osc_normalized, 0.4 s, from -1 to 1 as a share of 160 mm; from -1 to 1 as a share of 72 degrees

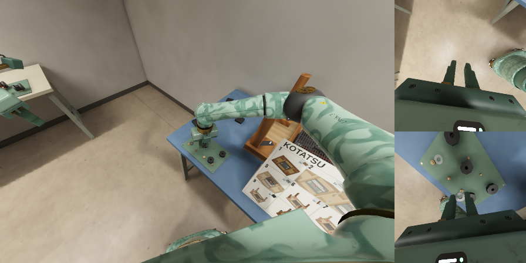R 499 -146 100, 0 0 -100, 0 -100 0, 21. L 555 382 358, 21 5 -98, -67 -72 -18, 21. Base. Head -15 50. Camera 152 -20 641, 62 -17 -77, -26 -97 0

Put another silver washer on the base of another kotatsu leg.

[-0.002, 0.002, 0.004, 0.000, 0.000, 0.000, 1.00, 0.000, 0.000, 0.000, 0.000, 0.000, 0.000, 0.63, 0.019, -0.003, 0.001, 0.000, 0.000]
